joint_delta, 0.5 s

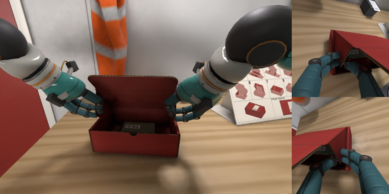R joints 69 47 -62 115 -141 67 -10, 519 -33 124, 55 33 -76, 16 -94 -29, 0, tips 0 -6 146, 12 8 146, -12 10 147. L joints 60 74 -59 123 -134 51 -15, 510 196 123, 58 -28 -77, -9 -95 28, 0, tips 0 7 146, 12 -7 145, -12 -9 146. Torso joints 462. Base. Camera 199 11 290, 93 11 -35, 12 -99 0

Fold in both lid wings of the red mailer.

R479503480513431482493500t500517491i500489496m500487495 L465499499513417475505501t500483491i500509497m500513494 B500500500
